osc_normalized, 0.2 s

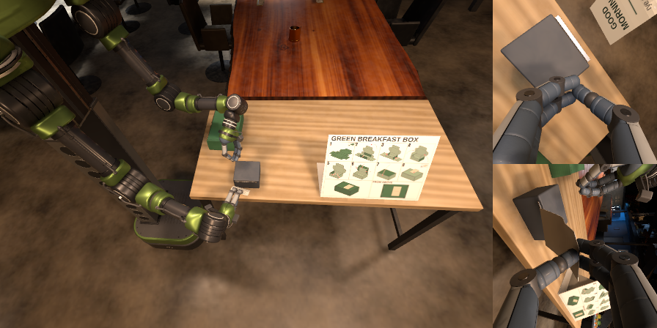R 591 -238 978, 24 92 -30, 10 29 95, 0, tips 0 -3 142, 12 7 147, -12 6 147. L 552 -50 957, 12 -40 -91, -69 -69 21, 0, tips 0 5 144, 12 -3 146, -12 -5 146. Base. Camera 718 -664 1817, -10 56 -82, 99 8 -7

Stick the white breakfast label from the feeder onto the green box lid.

[0.039, 0.057, 0.091, -0.108, 0.057, -0.174, 1.00, 0.000, 0.000, 0.000, 0.000, 0.000, 0.000, 0.000, 0.000, 0.000, 0.000, 0.000, 0.000, 0.000, 0.000, 0.000, 1.00, 0.000, 0.000, 0.000, 0.000, 0.000, 0.000, 0.000, 0.000, 0.000, 0.000, 0.000, 0.000]
